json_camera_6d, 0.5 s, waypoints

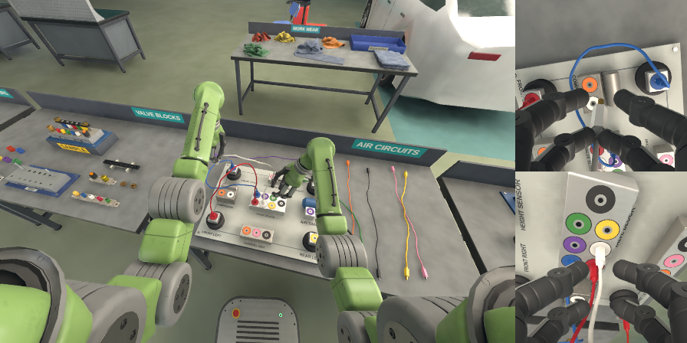R 82 76 766, -46 58 67, 6 78 -63, 19, tips 19 -17 147, 18 18 147, -18 18 147, -18 -18 146. L -171 -61 739, -11 61 78, 40 -69 60, 19, tips 18 17 147, 18 -18 147, -18 -12 147, -18 5 144. Base. Camera 813, 0 -63 -78
{"right": {"position": [0.082, 0.076, 0.766], "rotation": [0.884, 0.252, 0.394, 0.056, 0.778, -0.626], "gripper": 0.019, "thumb": [0.019, -0.017, 0.147], "index": [0.018, 0.018, 0.147], "middle": [-0.018, 0.018, 0.147], "ring": [-0.018, -0.018, 0.146]}, "left": {"position": [-0.171, -0.061, 0.739], "rotation": [-0.910, -0.379, 0.167, 0.399, -0.692, 0.602], "gripper": 0.019, "thumb": [0.018, 0.017, 0.147], "index": [0.018, -0.018, 0.147], "middle": [-0.018, -0.012, 0.147], "ring": [-0.018, 0.005, 0.144]}, "base": [0.000, 0.000, 0.000]}

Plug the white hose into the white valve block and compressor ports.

{"right": {"position": [0.083, 0.073, 0.763], "rotation": [0.884, 0.252, 0.394, 0.059, 0.775, -0.629], "gripper": 0.019, "thumb": [0.019, -0.017, 0.147], "index": [0.018, 0.018, 0.147], "middle": [-0.018, 0.018, 0.147], "ring": [-0.018, -0.017, 0.146]}, "left": {"position": [-0.149, 0.003, 0.798], "rotation": [-0.887, -0.064, 0.457, 0.371, -0.688, 0.624], "gripper": 0.019, "thumb": [0.018, 0.018, 0.147], "index": [0.018, -0.018, 0.147], "middle": [-0.018, 0.002, 0.141], "ring": [-0.018, -0.010, 0.135]}, "base": [0.000, 0.000, 0.000]}
